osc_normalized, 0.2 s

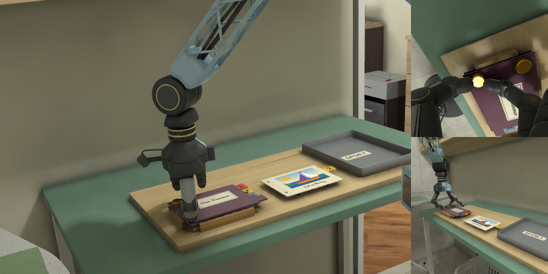R 362 629 56, 1 -1 -100, 100 -5 1, 15, tips 0 -22 158, 30 126 156, 0 16 161, -30 126 156. Camera -702 654 574, 95 -6 -31, -10 -99 -9

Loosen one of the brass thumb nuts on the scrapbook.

[-0.005, 0.001, 0.001, -0.005, 0.011, 0.599, 1.00, 0.000, 0.000, 0.000, 0.000, 0.000, 0.000, 0.000, 0.000, 0.000, 0.000, 0.000, 0.000]
